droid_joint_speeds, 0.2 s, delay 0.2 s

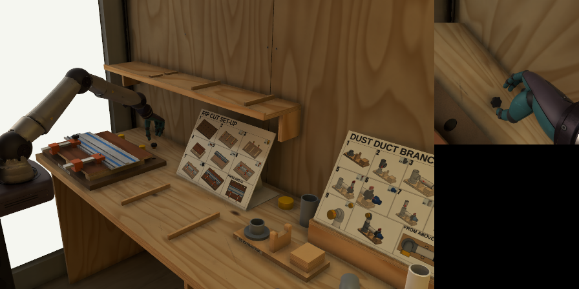R joints -17 61 -2 55 4 27 -3, 763 222 66, -1 0 -100, 96 29 -1, 51, tips 15 14 124, 24 80 125, 6 80 125, -10 40 66, -21 39 59. Torso joints 646. Base. Camera -327 -1466 811, 62 69 -37, 75 -67 -1

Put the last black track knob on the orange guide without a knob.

[0.00, 0.09, 0.01, 0.00, 0.00, -0.10, 0.00, 0.50, 0.000, -0.016, 0.000, 0.002, 0.007, 0.000, 0.000, 0.008, 0.004, 0.000, -0.002, 0.009, -0.001, 0.001, 0.007, 0.000, 0.000, 0.000, 0.00]
